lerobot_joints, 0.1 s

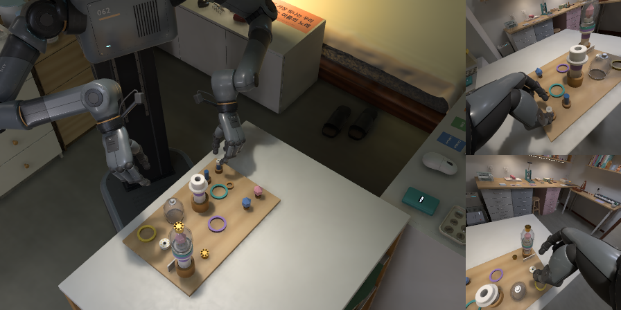R joints 27 54 -36 134 29 -87 100, 536 -133 261, 15 39 -91, 88 -48 -7, 21, tips 17 21 124, 26 72 125, 6 44 75, -13 40 67. L joints -4 52 -23 126 -151 58 -118, 425 127 78, 0 -38 -93, -98 -17 7, 15, tips 17 -24 124, 25 -68 125, 6 -44 75, -13 -40 66. Torso joints 701. Camera 1372 -289 1279, -59 28 -76, 45 89 -1
{"right_j1.pos": 27.3, "right_j2.pos": 54.4, "right_j3.pos": -36.2, "right_j4.pos": 134.0, "right_j5.pos": 28.6, "right_j6.pos": -87.0, "right_j7.pos": 100.1, "right_grip.pos": 22, "right_thumb_x.pos": 16.9, "right_thumb_y.pos": 20.8, "right_thumb_z.pos": 123.5, "right_index_x.pos": 25.8, "right_index_y.pos": 72.0, "right_index_z.pos": 125.1, "right_middle_x.pos": 5.6, "right_middle_y.pos": 43.9, "right_middle_z.pos": 74.7, "right_ring_x.pos": -13.1, "right_ring_y.pos": 40.1, "right_ring_z.pos": 66.7, "left_j1.pos": -4.0, "left_j2.pos": 52.1, "left_j3.pos": -22.6, "left_j4.pos": 125.6, "left_j5.pos": -150.7, "left_j6.pos": 57.7, "left_j7.pos": -118.3, "left_grip.pos": 16, "left_thumb_x.pos": 16.9, "left_thumb_y.pos": -24.4, "left_thumb_z.pos": 123.7, "left_index_x.pos": 25.4, "left_index_y.pos": -68.2, "left_index_z.pos": 124.8, "left_middle_x.pos": 5.6, "left_middle_y.pos": -43.7, "left_middle_z.pos": 74.6, "left_ring_x.pos": -13.1, "left_ring_y.pos": -40.1, "left_ring_z.pos": 66.4, "t1.pos": 700.5}

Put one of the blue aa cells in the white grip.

{"right_j1.pos": 27.4, "right_j2.pos": 54.4, "right_j3.pos": -36.2, "right_j4.pos": 134.0, "right_j5.pos": 28.6, "right_j6.pos": -87.0, "right_j7.pos": 100.1, "right_grip.pos": 22, "right_thumb_x.pos": 17.0, "right_thumb_y.pos": 20.9, "right_thumb_z.pos": 123.6, "right_index_x.pos": 25.6, "right_index_y.pos": 72.2, "right_index_z.pos": 125.1, "right_middle_x.pos": 5.6, "right_middle_y.pos": 44.4, "right_middle_z.pos": 74.5, "right_ring_x.pos": -13.1, "right_ring_y.pos": 40.1, "right_ring_z.pos": 67.2, "left_j1.pos": -4.0, "left_j2.pos": 51.7, "left_j3.pos": -23.2, "left_j4.pos": 124.9, "left_j5.pos": -151.5, "left_j6.pos": 57.1, "left_j7.pos": -118.3, "left_grip.pos": 14, "left_thumb_x.pos": 16.9, "left_thumb_y.pos": -26.4, "left_thumb_z.pos": 123.7, "left_index_x.pos": 25.5, "left_index_y.pos": -67.7, "left_index_z.pos": 124.8, "left_middle_x.pos": 5.6, "left_middle_y.pos": -43.7, "left_middle_z.pos": 74.8, "left_ring_x.pos": -13.1, "left_ring_y.pos": -40.1, "left_ring_z.pos": 66.5, "t1.pos": 700.5}
